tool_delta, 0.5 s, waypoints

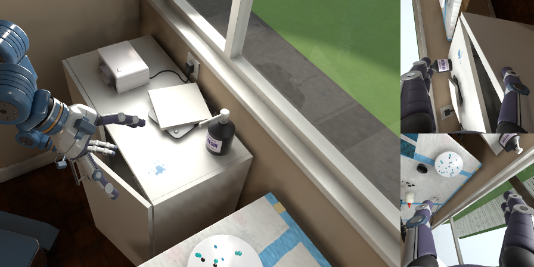R -97 586 415, 67 74 8, 20 -29 94, 126, tips 0 -75 146, 12 74 147, -12 74 147. L -228 1003 686, 90 42 -10, -42 91 4, 126, tips 0 75 145, 12 -74 147, -12 -74 147. Camera 1401, 7 77 63, 100 -9 0

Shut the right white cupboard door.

R500500500i500500500m500500500 L447491518500479491500t500499501i500500500m500500500
